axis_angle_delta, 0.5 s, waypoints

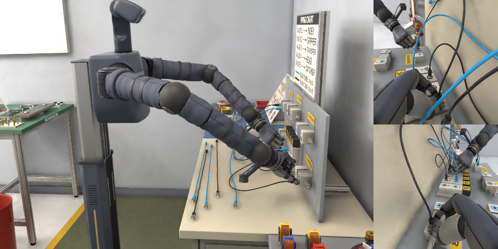R 693 -273 86, 76 6 -65, -7 100 1, 0, tips 18 37 124, 16 57 125, 7 44 64, -10 42 56, -22 41 52. L 695 44 74, 76 -7 -65, 8 100 0, 0, tips 19 -36 124, 16 -56 126, 6 -44 65, -10 -41 57, -21 -40 52. Base. Camera 473 -1474 604, -12 96 -26, 99 11 -3

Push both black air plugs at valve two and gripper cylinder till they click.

right position: -0.3 -0.1 -0.2; rotation: -0.31 -0.91 -0.28 0.5; gripper: 0.0; thumb: 0.1 2.6 -1.1; index: 0.6 -2.7 -1.4; middle: 0.0 0.1 -0.1; ring: 0.0 0.0 -0.1; little: 0.0 0.0 0.0
left position: -0.2 0.1 -0.1; rotation: 0.43 -0.74 0.51 0.9; thumb: 0.0 -2.8 -1.3; index: 0.6 2.8 -1.4; middle: 0.0 -0.1 -0.2; ring: -0.1 -0.1 -0.1; little: 0.0 -0.1 -0.1
base: 0.1 0.0 0.0
